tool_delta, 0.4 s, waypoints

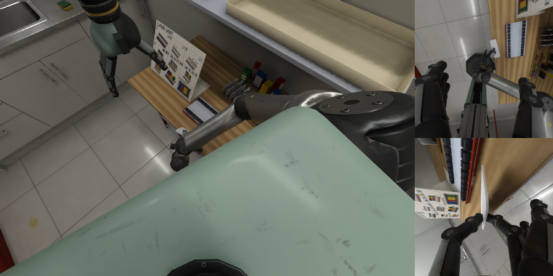R -120 761 349, -3 61 80, -12 79 -60, 0, tips 0 -9 145, 23 87 141, 0 7 145, -23 78 145. L -189 317 327, 0 100 0, 86 0 52, 126, tips 0 76 145, 23 -74 147, 0 -74 147, -23 -74 147. Base. Head -31 66. Camera 820, 0 91 40, 100 0 0

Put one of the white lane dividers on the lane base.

R500493501499502506500t500505498i500495503m500492497r500500500 L500500500500500500500 B500500500
